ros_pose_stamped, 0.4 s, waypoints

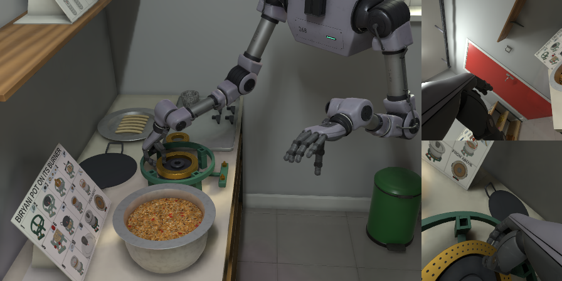R 519 -381 78, -20 19 -96, 68 -68 -28, 22, tips 15 28 125, 22 65 125, 5 64 125, -12 43 56, -28 40 51. L 497 322 400, 65 17 -74, -76 20 -62, 96, tips 15 12 123, 26 -105 124, 5 -106 125, -16 -106 122, -40 -102 103. Base. Camera 1355 1026 1122, -53 -68 -51, -77 63 -4
right_pose: {position: {x: 0.5188, y: -0.3815, z: 0.0782}, orientation: {x: -0.916, y: -0.377, z: 0.057, w: 0.127}}
right_gripper: {position: 0.0222}
right_thumb: {thumb_x: 0.0148, thumb_y: 0.0275, thumb_z: 0.1247}
right_index: {index_x: 0.0221, index_y: 0.0652, index_z: 0.1255}
right_middle: {middle_x: 0.0050, middle_y: 0.0643, middle_z: 0.1251}
right_ring: {ring_x: -0.0118, ring_y: 0.0426, ring_z: 0.0556}
right_little: {little_x: -0.0278, little_y: 0.0402, little_z: 0.0508}
left_pose: {position: {x: 0.4966, y: 0.3221, z: 0.3995}, orientation: {x: -0.613, y: 0.704, z: -0.160, w: 0.321}}
left_gripper: {position: 0.0960}
left_thumb: {thumb_x: 0.0150, thumb_y: 0.0120, thumb_z: 0.1231}
left_index: {index_x: 0.0259, index_y: -0.1054, index_z: 0.1244}
left_middle: {middle_x: 0.0050, middle_y: -0.1062, middle_z: 0.1253}
left_ring: {ring_x: -0.0161, ring_y: -0.1064, ring_z: 0.1217}
left_little: {little_x: -0.0397, little_y: -0.1020, little_z: 0.1032}
base: {forward: 0.0000, left: 0.0000, turn_left: 0.000}

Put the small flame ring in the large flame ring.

right_pose: {position: {x: 0.4964, y: -0.4034, z: 0.1219}, orientation: {x: -0.939, y: -0.319, z: 0.051, w: 0.121}}
right_gripper: {position: 0.0377}
right_thumb: {thumb_x: 0.0147, thumb_y: 0.0198, thumb_z: 0.1247}
right_index: {index_x: 0.0232, index_y: 0.0745, index_z: 0.1254}
right_middle: {middle_x: 0.0050, middle_y: 0.0739, middle_z: 0.1251}
right_ring: {ring_x: -0.0118, ring_y: 0.0406, ring_z: 0.0616}
right_little: {little_x: -0.0278, little_y: 0.0392, little_z: 0.0548}
left_pose: {position: {x: 0.4967, y: 0.3218, z: 0.3996}, orientation: {x: -0.613, y: 0.704, z: -0.160, w: 0.321}}
base: {forward: 0.0001, left: 0.0001, turn_left: 0.000}
